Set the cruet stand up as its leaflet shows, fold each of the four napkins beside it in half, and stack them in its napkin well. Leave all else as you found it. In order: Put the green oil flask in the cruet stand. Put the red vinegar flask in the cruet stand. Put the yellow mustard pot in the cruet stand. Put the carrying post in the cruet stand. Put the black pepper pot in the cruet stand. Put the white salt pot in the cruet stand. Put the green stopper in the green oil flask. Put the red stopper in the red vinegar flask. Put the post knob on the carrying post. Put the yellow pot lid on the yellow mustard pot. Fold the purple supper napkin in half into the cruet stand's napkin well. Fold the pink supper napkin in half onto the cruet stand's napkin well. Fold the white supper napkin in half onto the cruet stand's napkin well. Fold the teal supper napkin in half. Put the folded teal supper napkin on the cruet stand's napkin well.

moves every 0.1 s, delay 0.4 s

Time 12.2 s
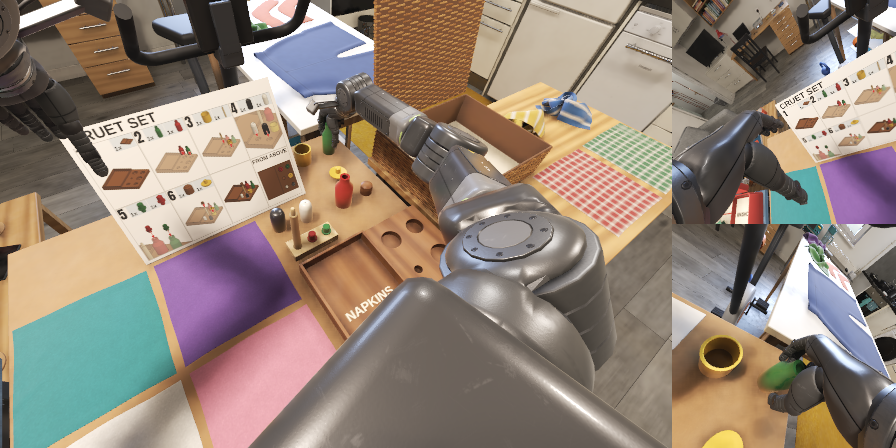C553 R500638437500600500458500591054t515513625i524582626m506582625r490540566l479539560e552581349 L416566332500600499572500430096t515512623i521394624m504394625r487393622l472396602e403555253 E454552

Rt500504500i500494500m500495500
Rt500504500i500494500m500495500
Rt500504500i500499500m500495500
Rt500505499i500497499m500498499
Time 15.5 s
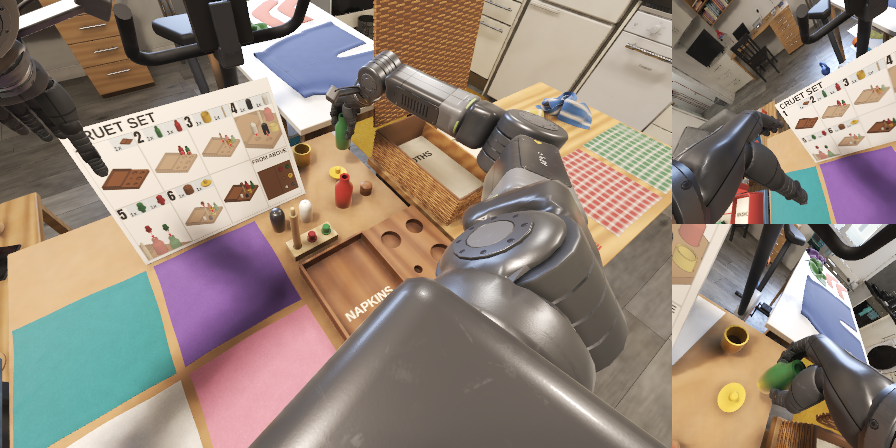C553 R511621421500600501450500586034t516522624i524572625m505570625r490543556l478542551e575571344 L416566332500600499572499430096t515512623i521394624m504394625r487393622l472396602e403555253 E454552

R525498463499494500500e515445483
R525498464500494500500
R525498464500494501500
R526498463500494500500
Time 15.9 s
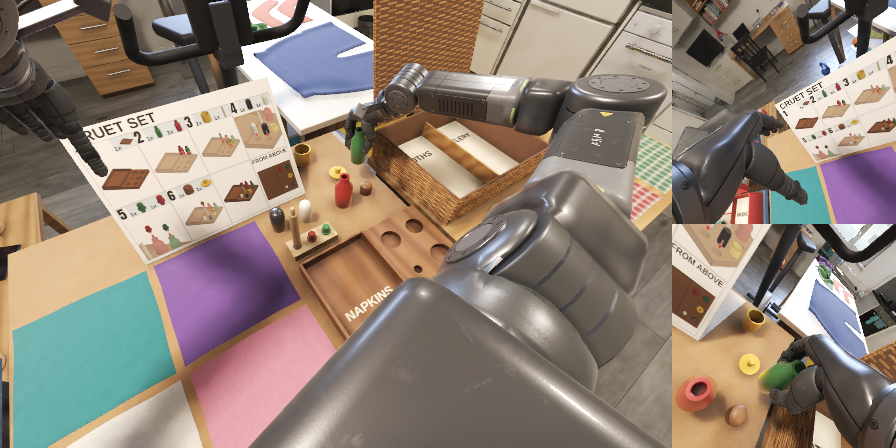C553 R521621406500600501442500581034t516522624i524572625m506570625r490543556l478542551e590553337 L416566332500600499572499430096t515512623i521394624m504394625r487393622l472396602e402555253 E454552

R526498463499494500500
R525498463499493500500
R524498464500493500500
R524499464500494500500
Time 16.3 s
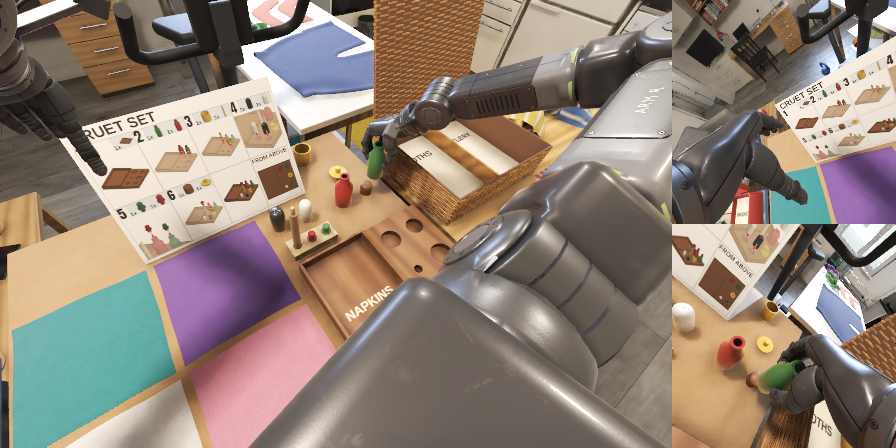C553 R532621392500600501435499576034t516522624i524572625m506570625r490543556l478542551e595531329 L416566332500600499572499430096t515512623i521394624m504394625r487393622l472396602e403555253 E454552

R524499464500494499500
R523501464499494499500
R519508469499495500500
R514515476
